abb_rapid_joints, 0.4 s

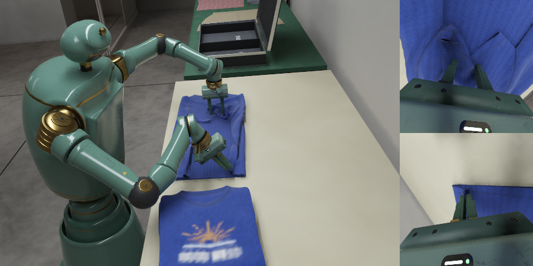R joints 71 18 -70 106 65 -111 10, 571 -28 33, 57 8 -81, -80 -13 -58, 4. L joints 109 74 -108 106 114 -91 -22, 472 412 19, 0 0 -100, -99 -16 -1, 41. Torso joints 218. Base. Camera 752 -1191 864, -19 84 -50, 98 17 -9
T_ROB_R: MoveAbsJ [71.0,18.5,-69.6,105.9,65.0,-111.4,10.0], vmax, fine, tool0;
T_ROB_R: g_MoveTo 3.9;
T_ROB_L: MoveAbsJ [108.6,74.1,-108.4,105.9,114.2,-91.0,-21.9], vmax, fine, tool0;
T_ROB_L: g_MoveTo 41.1;
Set_torso [217.8];
Set_base [0.0,0.0,0.0];

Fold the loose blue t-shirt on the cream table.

T_ROB_R: MoveAbsJ [71.0,18.5,-69.7,106.0,64.9,-111.4,10.1], vmax, fine, tool0;
T_ROB_R: g_MoveTo 1.9;
T_ROB_L: MoveAbsJ [108.6,75.0,-108.4,107.3,113.8,-91.1,-21.3], vmax, fine, tool0;
T_ROB_L: g_MoveTo 29.2;
Set_base [-0.1,-0.2,0.0];
